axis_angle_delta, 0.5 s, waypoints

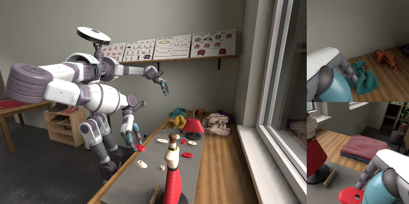R 448 -478 978, 38 -9 -92, -23 -97 0, 22, tips 22 26 153, 23 83 155, 9 56 79. L 572 244 1123, 38 -9 -92, -24 -97 0, 43, tips 22 -14 153, 22 -101 155, 9 -54 93. Base. Camera 639 -1113 1378, -14 96 -25, 99 14 -4

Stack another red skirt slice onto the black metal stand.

right position: 8.3 15.9 9.1; rotation: -0.15 -0.02 -0.99 0.6; gripper: 0.8; thumb: 0.2 2.0 -0.4; index: 0.3 -1.9 -0.5; middle: 0.0 0.0 0.0
left position: 0.0 0.0 -0.1; rotation: -0.89 0.04 -0.46 0.1; gripper: 4.3; thumb: 0.0 0.0 0.0; index: 0.0 0.0 0.0; middle: 0.0 0.0 0.0
base: 0.0 0.0 0.0
